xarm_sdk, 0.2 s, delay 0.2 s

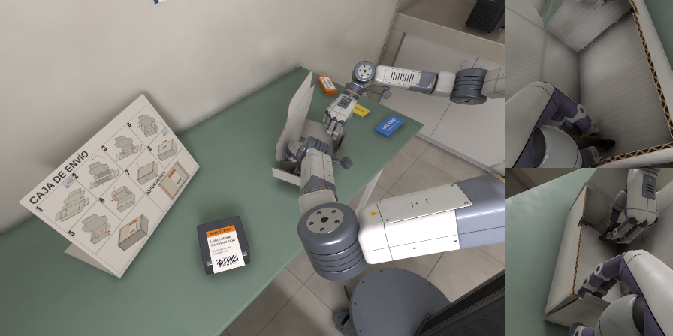R 565 -46 54, 2 11 -99, -13 99 11, 25, tips 15 26 124, 23 67 126, 7 66 124, -9 41 65, -21 40 59. L 560 167 32, 19 14 -97, -65 76 -2, 0, tips 14 -37 123, 22 -48 123, 5 -48 123, -10 -44 55, -22 -42 51. Base. Camera 185 711 764, 49 -45 -75, -68 -73 0
right.set_servo_cartesian([565.3, -46.4, 54.4, 173.7, 2.1, -172.6])
right.set_gripper_position(224)
right.move_thumb(15.3, 26.2, 123.9)
right.move_index(23.5, 67.0, 125.8)
right.move_middle(7.0, 66.0, 124.3)
right.move_ring(-9.3, 40.9, 64.6)
right.move_little(-21.0, 39.6, 59.4)
left.set_servo_cartesian([560.3, 167.4, 31.6, -178.8, 13.4, -139.4])
left.set_gripper_position(0)
left.move_thumb(13.8, -36.5, 123.2)
left.move_index(21.8, -48.3, 123.1)
left.move_middle(5.4, -47.8, 122.6)
left.move_ring(-10.2, -43.8, 54.8)
left.move_little(-22.0, -42.0, 50.6)
base.move(0.0, 0.0, 0.0)

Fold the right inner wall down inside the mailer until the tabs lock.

right.set_servo_cartesian([571.1, -59.7, 35.3, 190.2, 3.1, -172.3])
right.set_gripper_position(215)
right.move_thumb(15.4, 26.1, 123.9)
right.move_index(23.6, 67.3, 125.6)
right.move_middle(6.9, 63.5, 123.5)
right.move_ring(-10.3, 38.8, 67.4)
right.move_little(-20.7, 39.6, 59.4)
left.set_servo_cartesian([558.4, 173.5, 15.7, -179.9, 12.2, -139.0])
left.move_thumb(19.3, -70.6, 106.1)
left.move_index(19.5, -36.0, 116.7)
left.move_middle(4.7, -33.5, 114.4)
left.move_ring(-10.0, -43.6, 55.4)
left.move_little(-21.5, -42.0, 50.7)
base.move(0.0, -0.1, 0.0)
